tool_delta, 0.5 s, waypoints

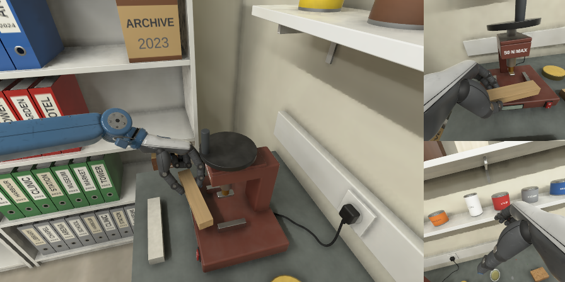R 147 33 -228, 31 60 74, 95 -23 -21, 136, tips 21 -15 175, 30 148 177, 6 149 178, -18 150 173, -40 147 146. L -70 509 454, 34 86 -37, -88 15 -46, 34, tips 21 -39 176, 33 -94 177, 9 -94 177, -14 -61 80, -31 -60 73. Camera 612, 0 60 80, 100 0 0

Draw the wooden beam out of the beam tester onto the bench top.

R500500500500500500500 L447534457519495465485t503467489i498515496m500515495r500500500l501501501
